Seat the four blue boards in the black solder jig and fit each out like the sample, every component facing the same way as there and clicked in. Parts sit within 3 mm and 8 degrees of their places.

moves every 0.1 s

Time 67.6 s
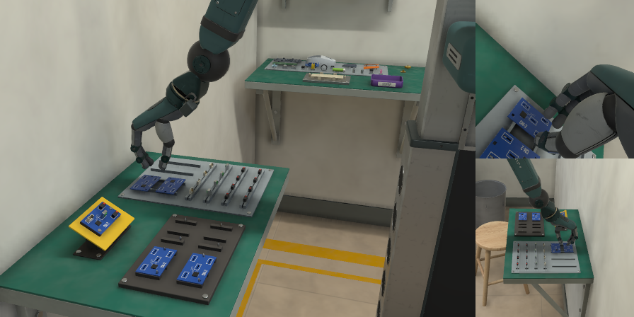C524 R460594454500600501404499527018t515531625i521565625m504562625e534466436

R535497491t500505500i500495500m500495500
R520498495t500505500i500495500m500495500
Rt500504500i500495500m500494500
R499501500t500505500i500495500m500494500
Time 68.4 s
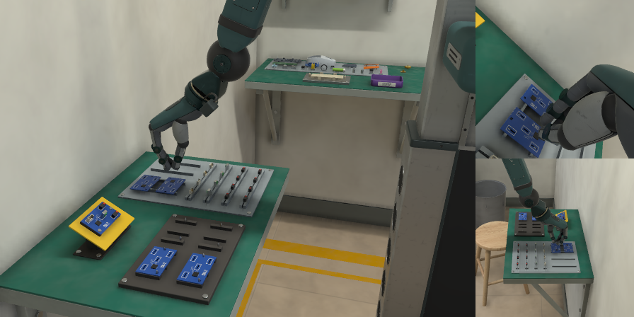C524 R469593451500600501404500527000t515539625i521554626m504553626e536462436

R491503502i500519500m500519500
R490504503i500511499
R489503503
R489503502
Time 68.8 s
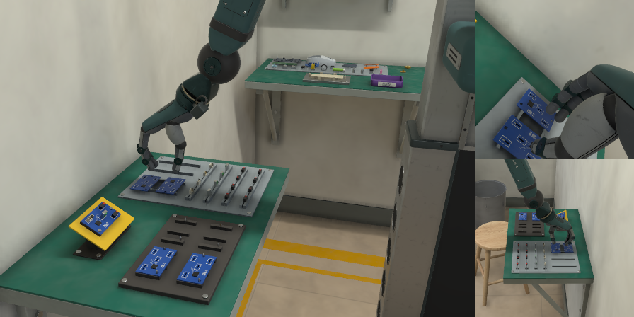C524 R465595453500600501404500527035t515522625i521572625m504572626e534465436

R490504502
R489503503
R489503503
R490504502
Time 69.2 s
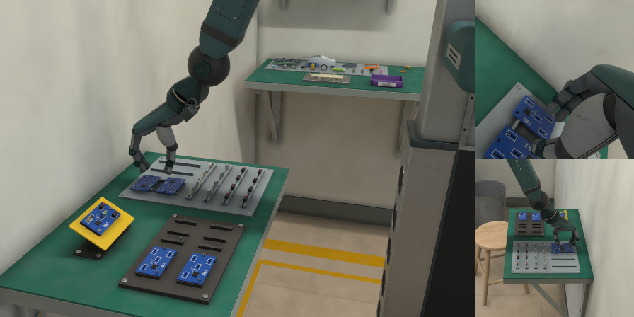C524 R460596454500600500404500527036t515522625i521572625m504572626e533468436

R489503502
R489503502
R491505502
R495509501
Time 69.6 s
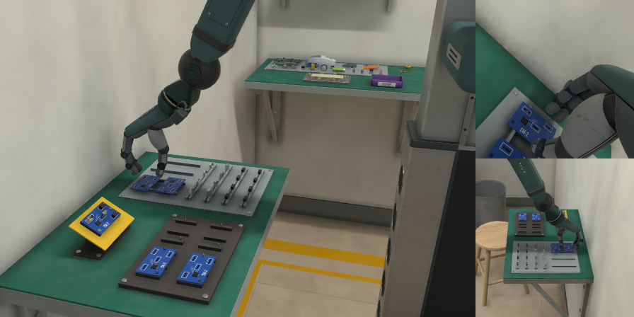C524 R456598454500600500404500527036t515522625i521572625m504572626e532472436

R498511501
R500509500
R500505500
hold
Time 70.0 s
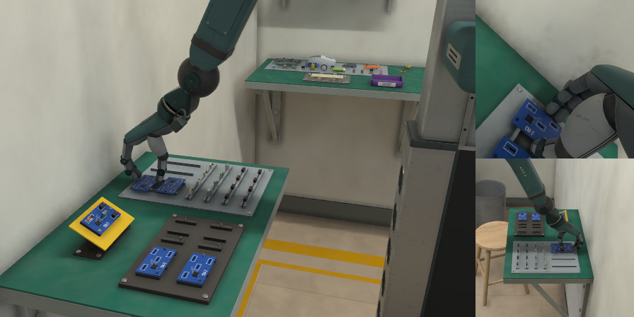C524 R456602454500600500404500527036t515522625i521572625m504572626e531475437

hold
R500500500
hold
Rt500507500i500496501m500494500
hold
Rt500506500i500496500m500494500
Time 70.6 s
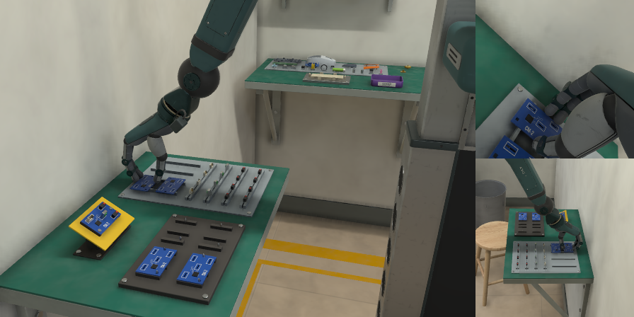C524 R456601455500600500404500527028t515526625i521569626m504568626e531475437

Rt500500499i500493499m500500499
hold
Rt500498500i500495500
Ri500496500
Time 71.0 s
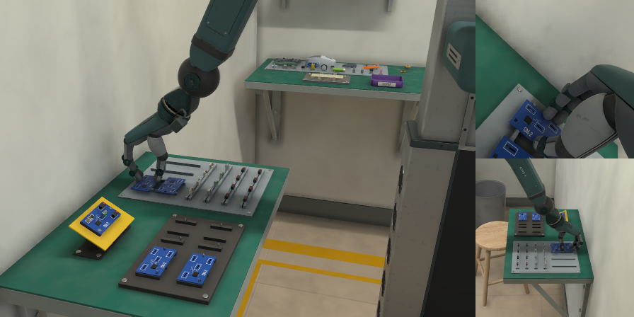C524 R456601454500600500404500527025t515526624i521563625m504568625e531475437

Rt500499500i500496500
Ri500495500
Rt501503500i500499500
Rt501508499i500498499m500498500
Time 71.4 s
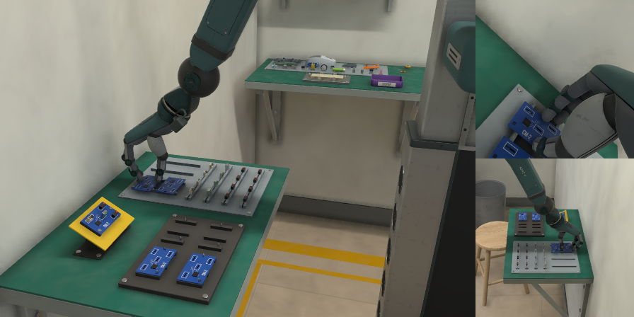C524 R456601454500600500404500527025t515525624i521561626m504569625e531475437

hold
Ri499497499
hold
hold
